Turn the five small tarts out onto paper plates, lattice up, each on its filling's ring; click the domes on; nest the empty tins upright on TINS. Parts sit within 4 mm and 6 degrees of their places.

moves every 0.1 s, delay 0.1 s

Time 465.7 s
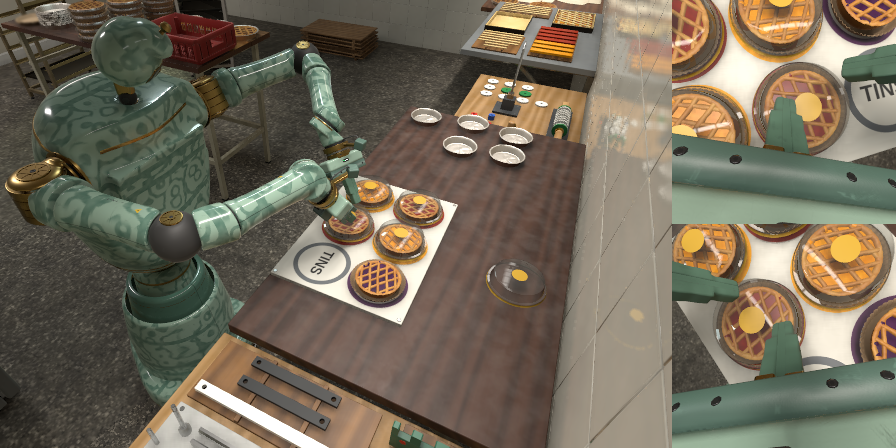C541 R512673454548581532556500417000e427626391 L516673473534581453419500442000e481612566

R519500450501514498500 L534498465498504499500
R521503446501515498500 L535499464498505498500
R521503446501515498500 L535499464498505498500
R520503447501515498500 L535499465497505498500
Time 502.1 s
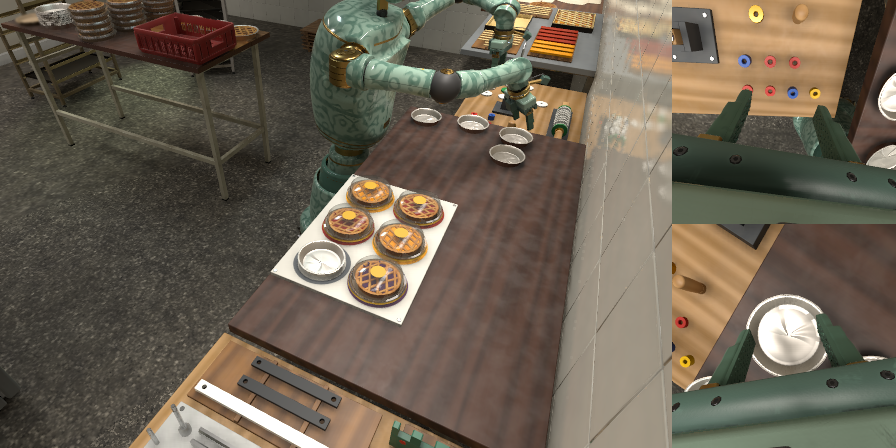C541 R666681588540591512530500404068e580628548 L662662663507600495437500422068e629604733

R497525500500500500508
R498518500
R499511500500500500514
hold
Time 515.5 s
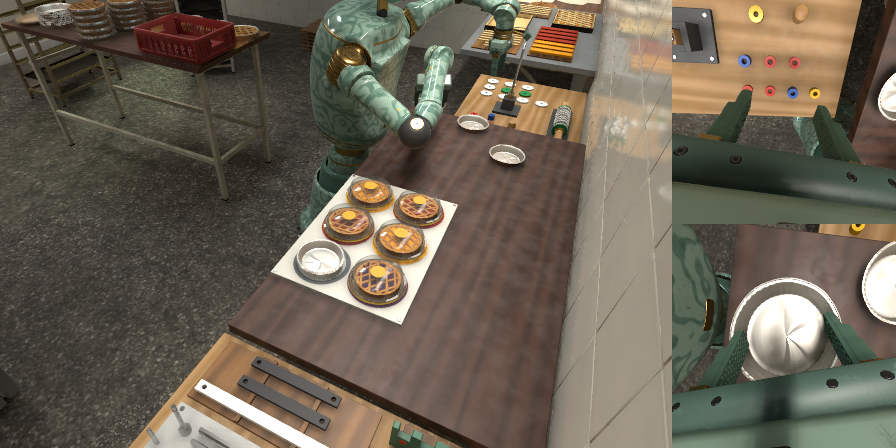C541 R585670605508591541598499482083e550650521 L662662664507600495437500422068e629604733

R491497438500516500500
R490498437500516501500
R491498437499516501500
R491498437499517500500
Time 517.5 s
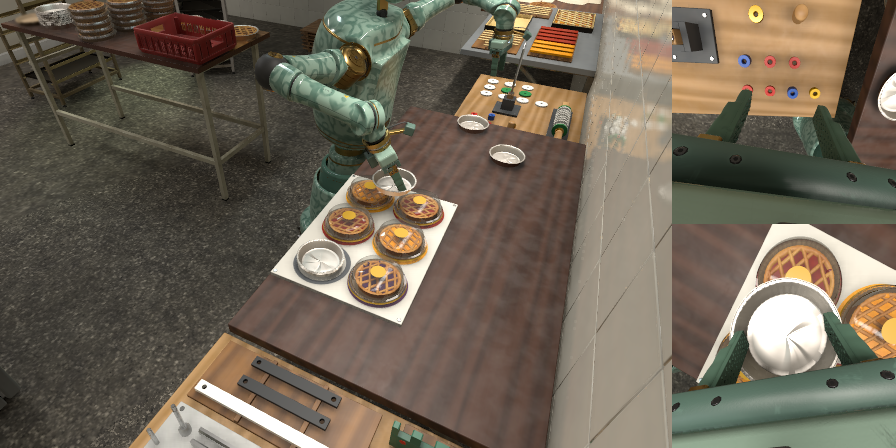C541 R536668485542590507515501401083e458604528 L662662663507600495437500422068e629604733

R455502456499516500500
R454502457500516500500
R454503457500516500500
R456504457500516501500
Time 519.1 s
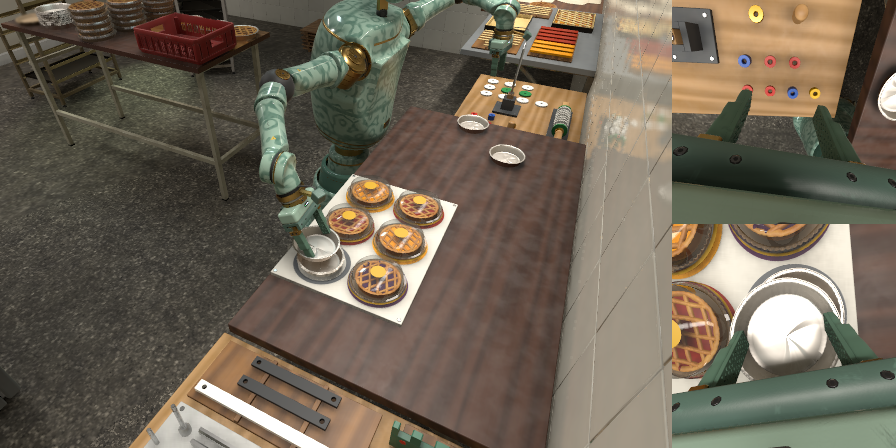C541 R489680441539591483459500409083e463614521 L662662663507600495437500422068e629604733

R504501494
R508503490
R509511490
R506516493
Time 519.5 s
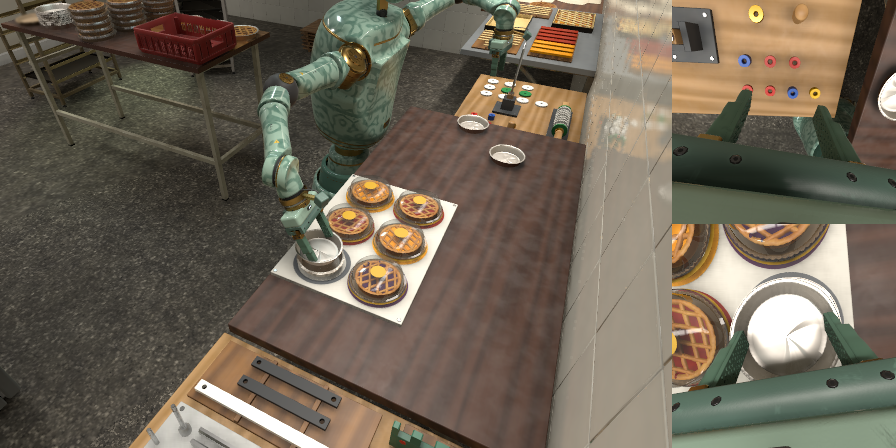C541 R492682438539591483460500409083e467617518 L662662663507600495437500422068e629604733

R503514496
R500508499
R500503500
hold
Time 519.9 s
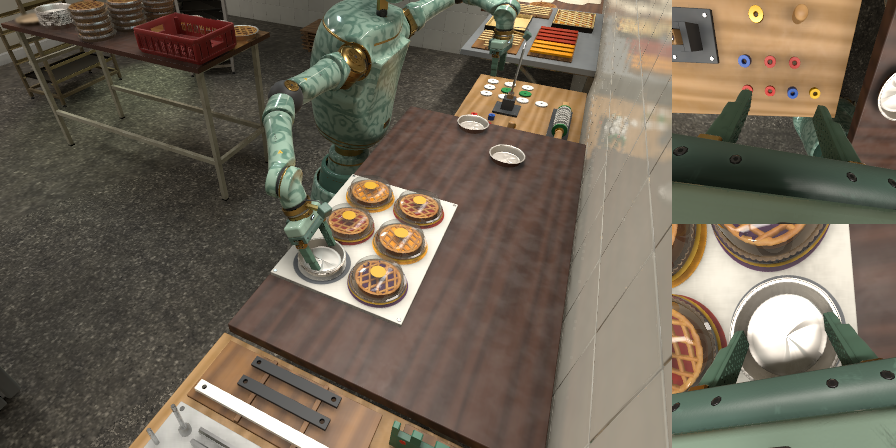C541 R493686437539591483459500409083e468619517 L662662664507600495437500422068e629604733

hold
R500501500500500500490
R500501500500500500490
R500501500500500500490
R500500500500500500495
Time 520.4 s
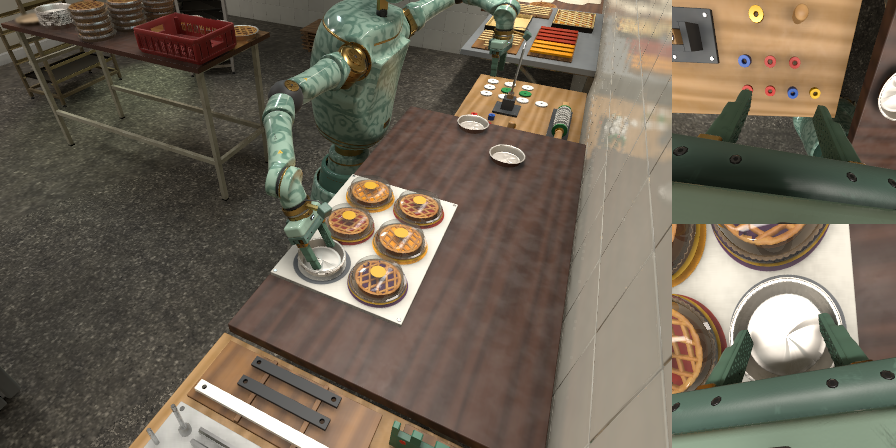C541 R493686437539591483460500409072e469619517 L662662663507600495437500422068e629604733

hold
hold
R499496501
R500491501
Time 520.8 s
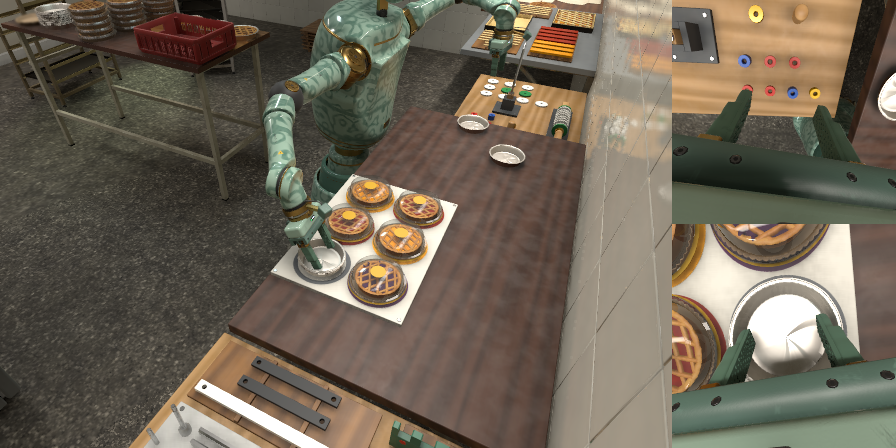C541 R493686437539591483460500409068e468619517 L662662663507600495437500422068e629604733

R501484502
R503480504
R508479512500498500500
R515481521500495500500
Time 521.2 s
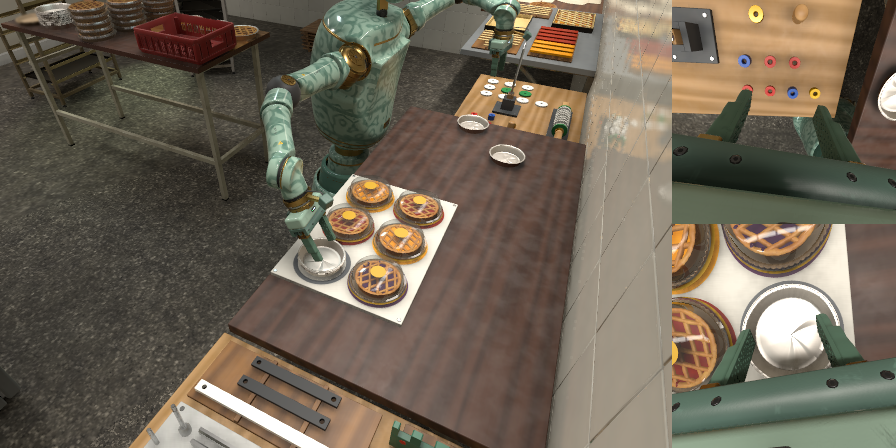C541 R495678439539591483460500408068e465615519 L662662663507600495437500422068e629604733

R523487531500493500500e481485518
R531492540500492500500
R536495547500491500500
R538497551500490500500
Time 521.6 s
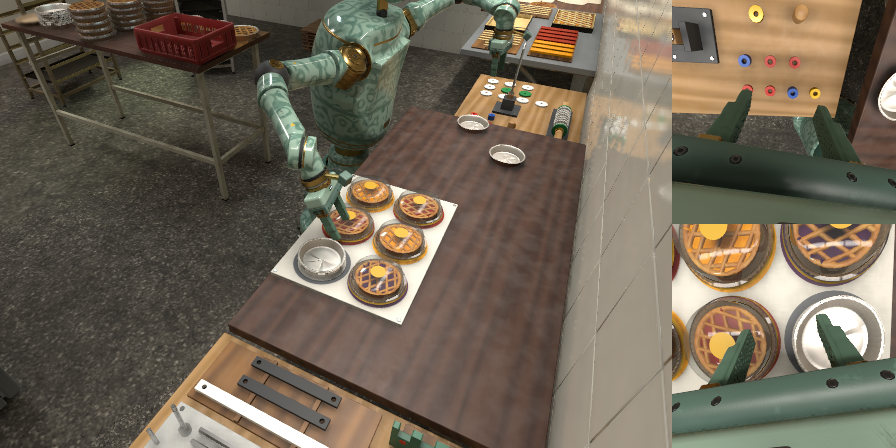C541 R507674455540591487471499404068e458607527 L662662663507600495437500422068e629604733

R539498552500489499500
R539498552501489499500
R540498552501489500500e497495505
R540498552501489500500
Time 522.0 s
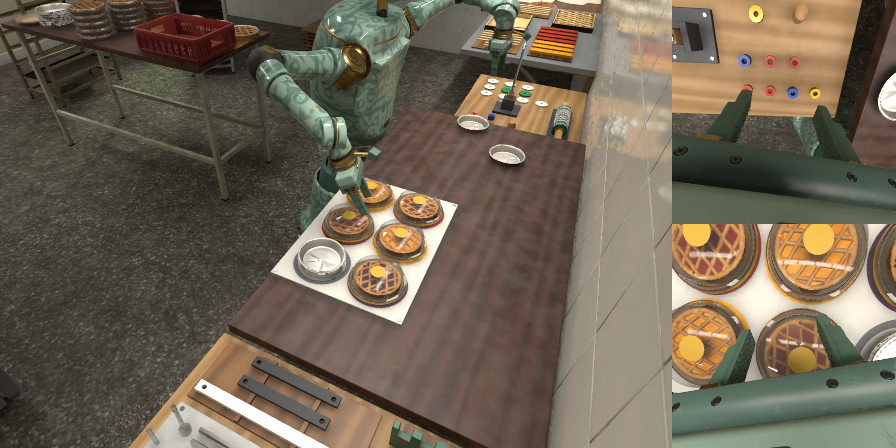C541 R525674477541591494486499401068e455603532 L662662663507600495437500422068e629604733

R539498552501490499500
R539498552501490500500
R540498552500489500500
R539498552500489499500
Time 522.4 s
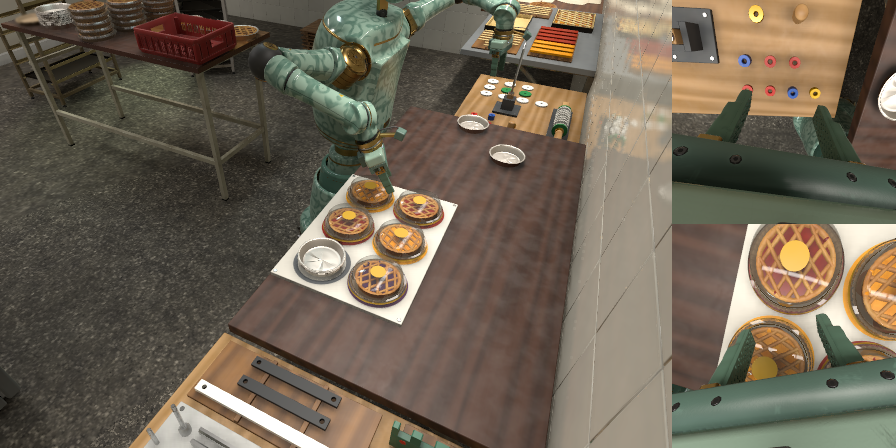C541 R542673499541591500502499400068e457601530 L662662663507600495437500422068e629604733

R539498553501490499500e513512483
R539498552501490500500
R539499552501489500500
R539500552501489499500
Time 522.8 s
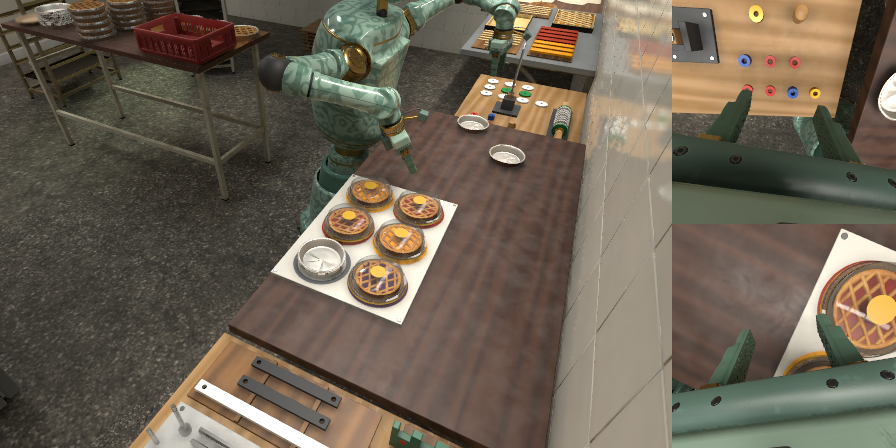C541 R559672522541591507517500402068e466608521 L662662663507600495437500422068e629604733

R539500552501490499500
R538501551501490499500
R538502550501490500500e568572479
R539502551500490500500e577559488
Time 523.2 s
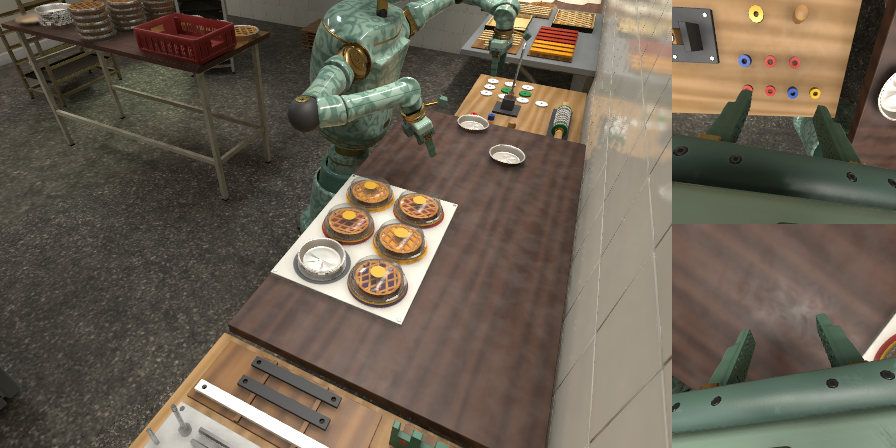C541 R576673544540591514532500405068e489635508 L661662663507600495437500422068e629604733

R539501552500490500500e581543498
R539502553500490500500
R538502552500490500500
R537502552501490499500
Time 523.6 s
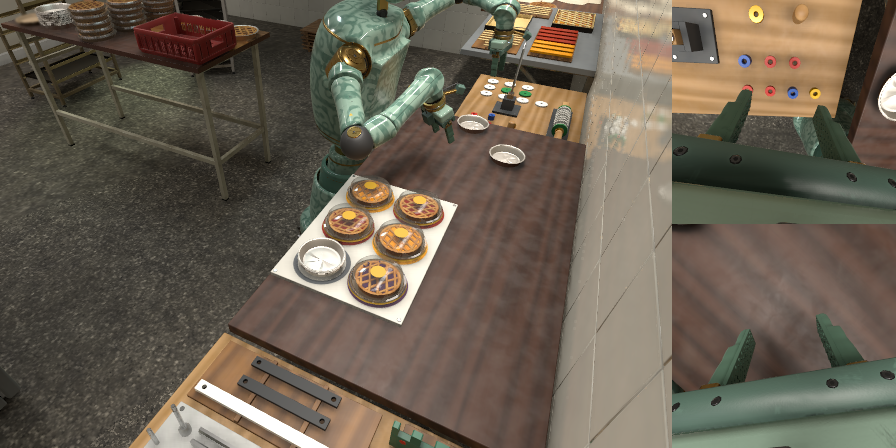C541 R594674566537591519546500411068e523649510 L662662663507600495437500422068e629604733

R538501552501490499500
R538501552501489500500
R538502552501489500500
R537503552501490499500
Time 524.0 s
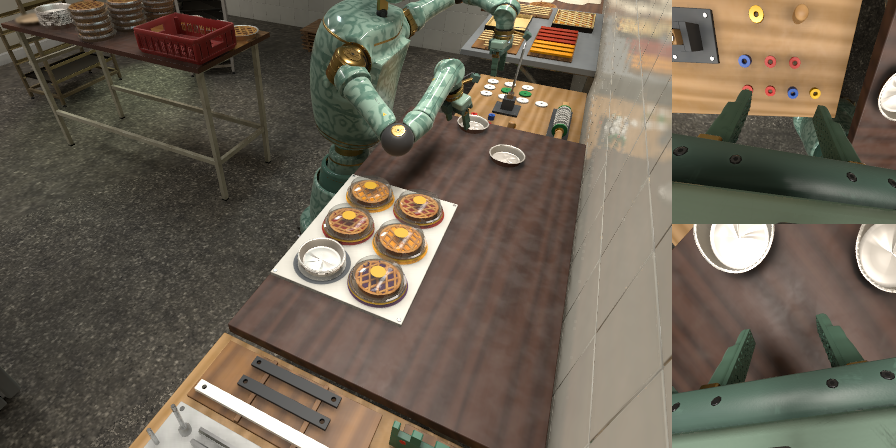C541 R611675588533591525559500420068e551651521 L662662663507600495437500422068e629604733

R536503550501490499500e545502539
R535504547500490500500e539502540
R530510541501492500500
R524514533501494499500
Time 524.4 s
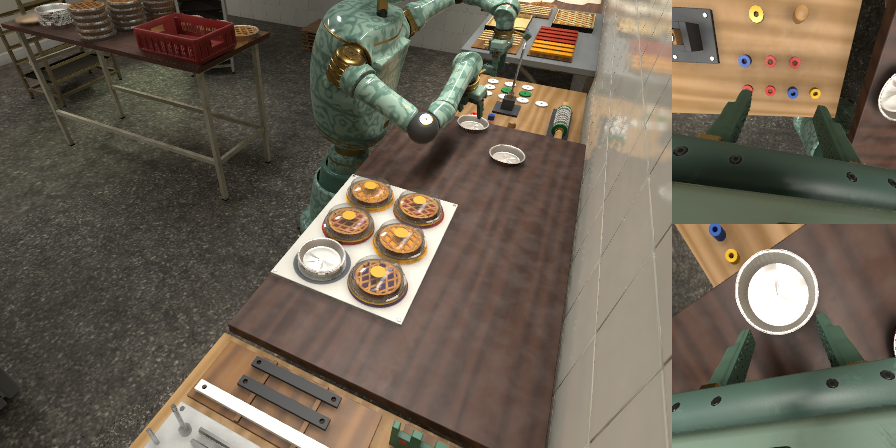C541 R626677608529591529570500429068e568651538 L662662664507600495437500422068e629604733

R517518522501496499500
R511519513501497499500
R505516507
R502510503
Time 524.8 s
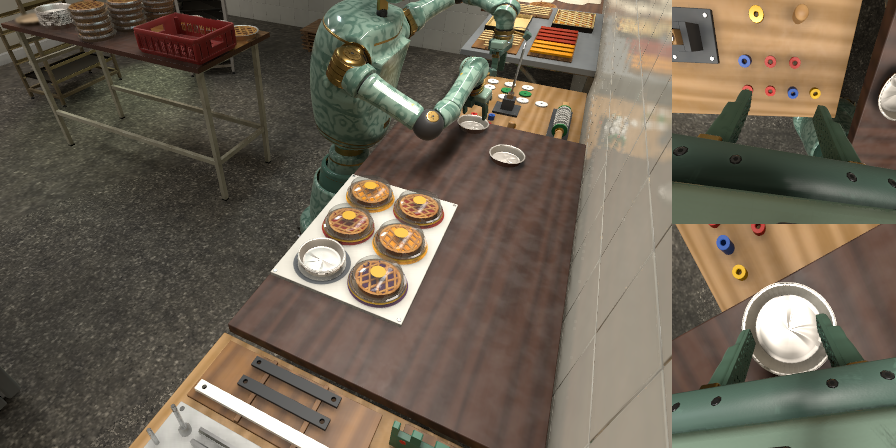C541 R631685615528591530574500432068e571654545 L662662663507600495437500422068e629604733

R501505501e499500499
hold
hold
hold
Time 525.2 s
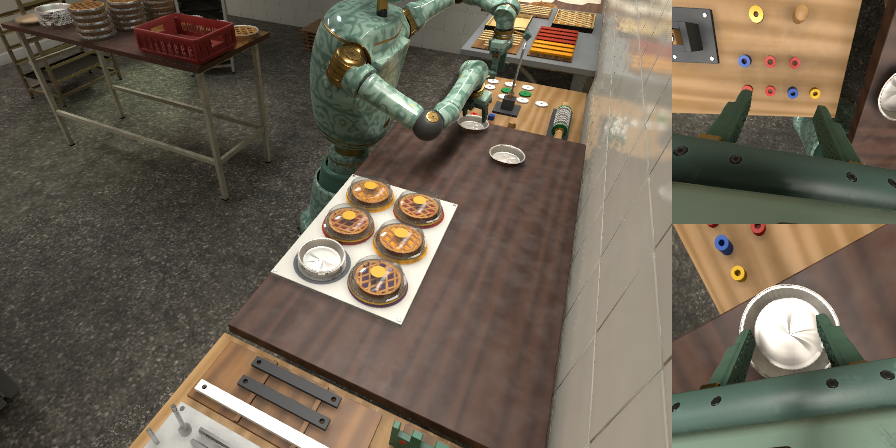C541 R632686615529591531573500432068e571654545 L662662664507600495437500422068e629604733

R500502499
R500506498500499500500
R500510498
R500511499501500500508
R500509500
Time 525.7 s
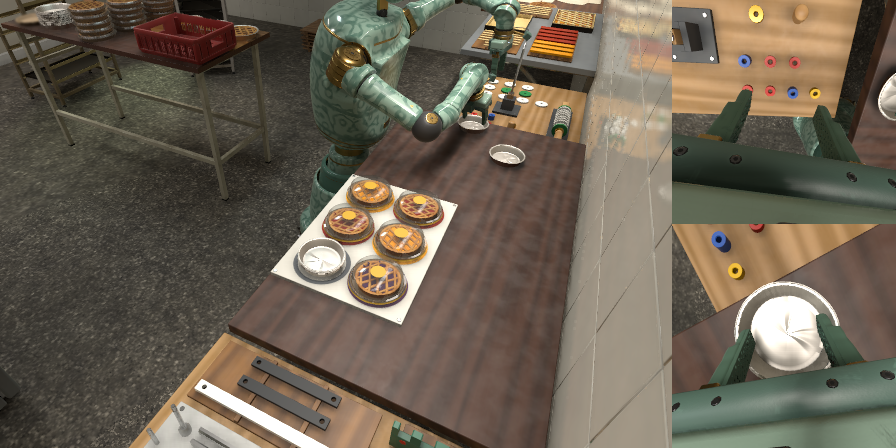C541 R632689615528591531574500433073e570657544 L662662663507600495437500422068e629604733

R499505500500500500510
R499502500
hold
R499498500500500500500
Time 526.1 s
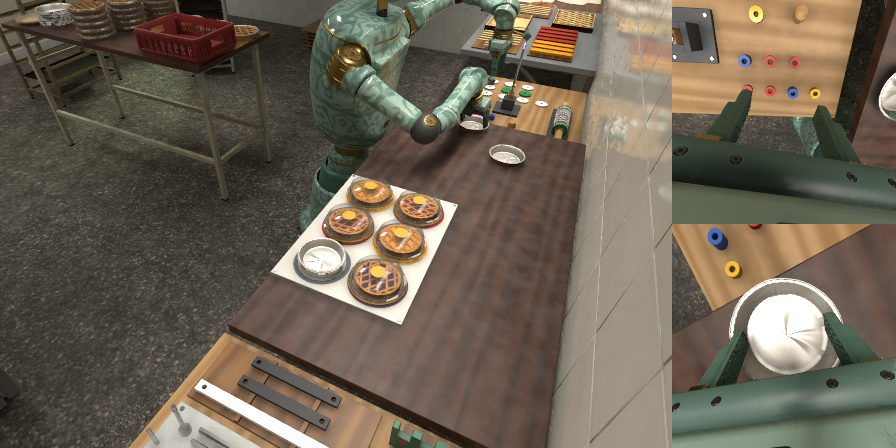C541 R632691615529591531574500433083e570657544 L662662664507600495437500422068e629604733

R499494499
R497484496500502500500
R494475491500504500500
R490468483500506500500
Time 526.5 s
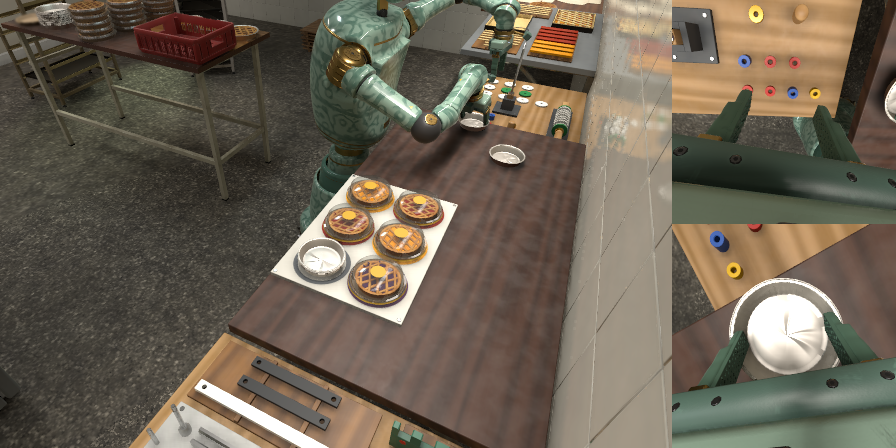C541 R631685613530590530572500430083e570654542 L662662664507600495437500422068e629604733

R486465475500509500500
R481468465500513500500
R477474457500515501500e478490469
R473483451500518501500
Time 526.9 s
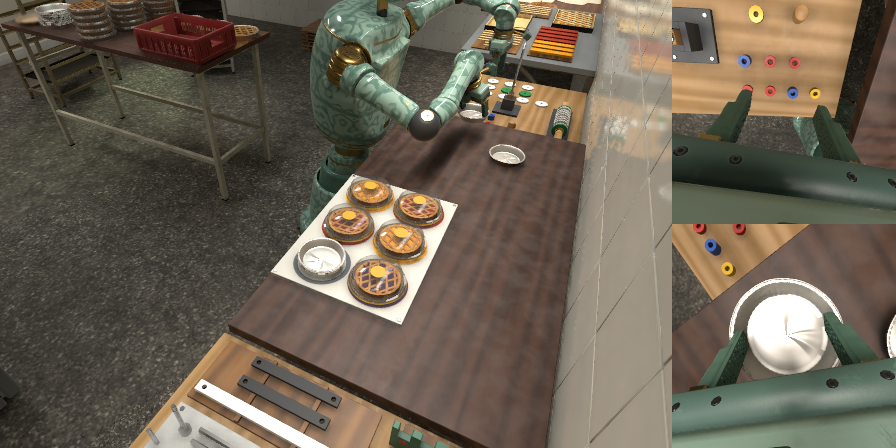C541 R623672598535590525558500419083e563648530 L662662664507600495437500422068e629604733

R471491447500520501500
R470496445500520500500
R469498444500520500500
R469498443500521501500
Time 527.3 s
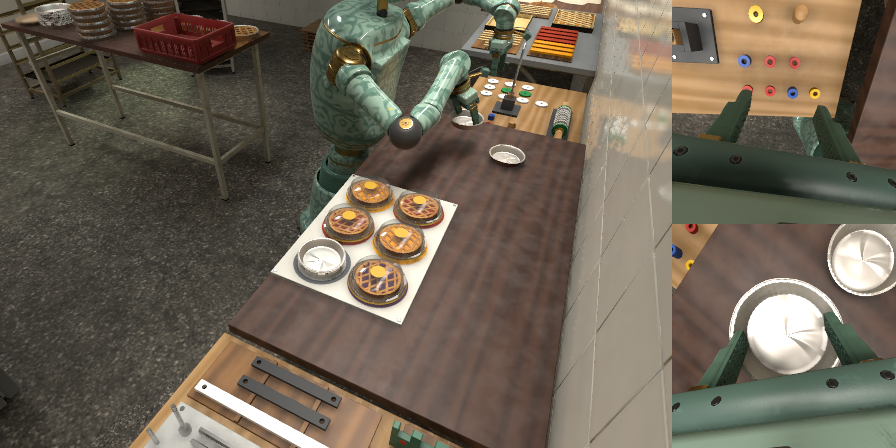C541 R610669575541590514532500405083e544646516 L662662663507600495437500422068e629604733

R469498443499521501500e448496477
R468498444499521501500e447496482
R468498443500521501500
R468498443500521501500
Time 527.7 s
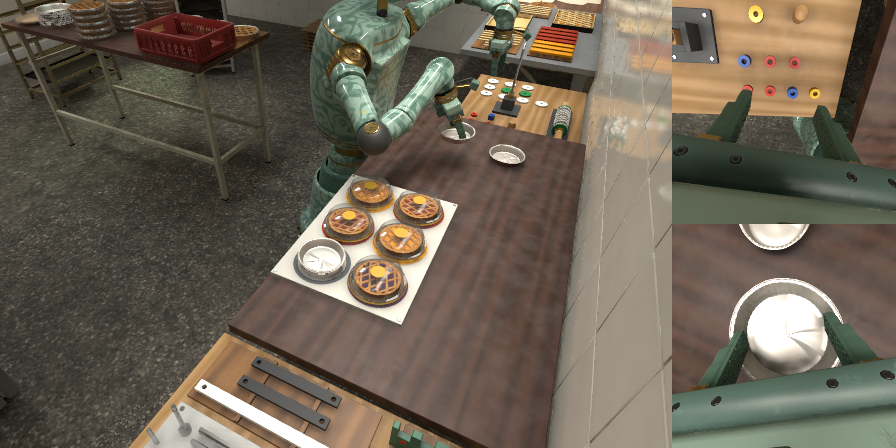C541 R596668551543590501501501400083e521644508 L662662663507600495437500422068e629604733

R468498443500521501500
R467498444499521500500
R465499445499521500500
R462499448500520501500
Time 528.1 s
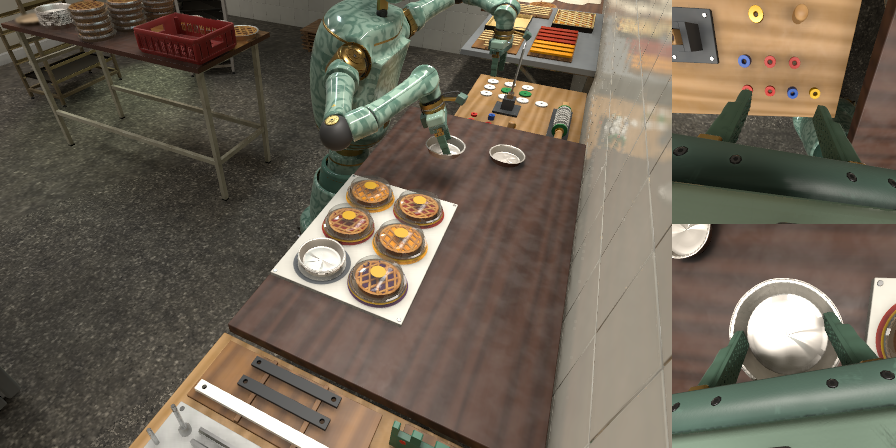C541 R582667527541590488470501405083e495636507 L662662663507600495437500422068e629604733

R460499451500520501500
R457500454499520500500
R454501456499519500500e451447526
R453502457500519500500e460457528
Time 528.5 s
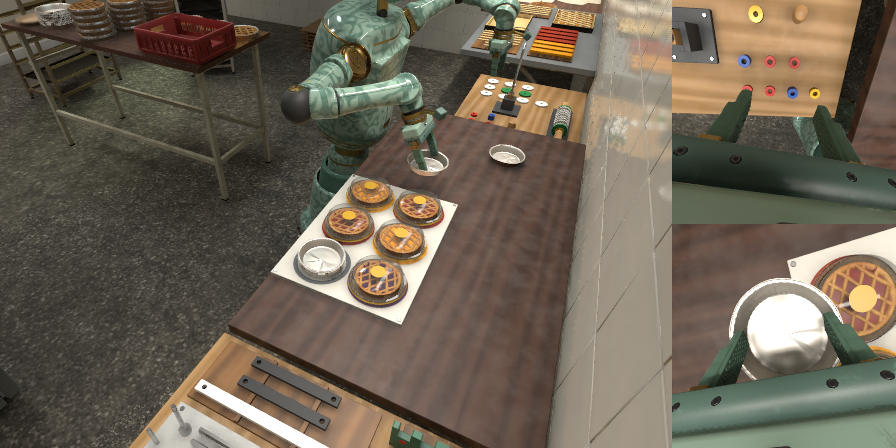C541 R563668507535591476443500418083e472616515 L662662663507600495437500422068e629604733

R452502457500519500500
R452502457500519501500
R452501457500520501500
R452501457499520500500
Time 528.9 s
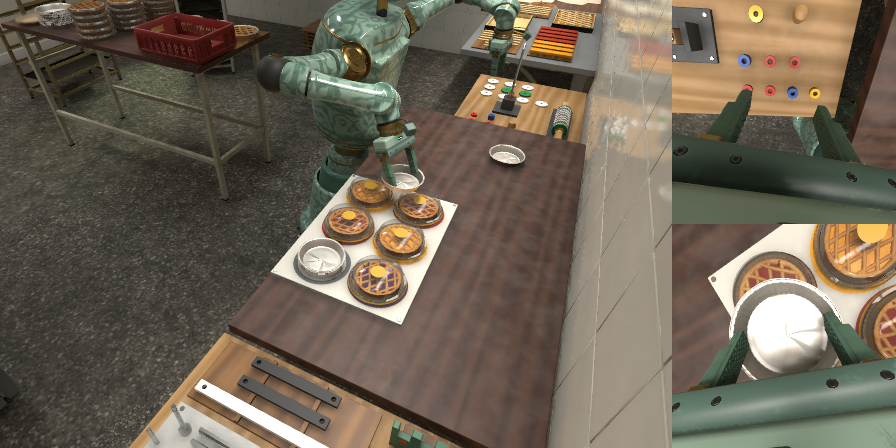C541 R542669488526591468422501438083e460604527 L662662664507600495438500422068e629604733

R452502458499519500500
R452502458500519501500
R452502458500519501500e494499507
R452502458500519500500e496502504
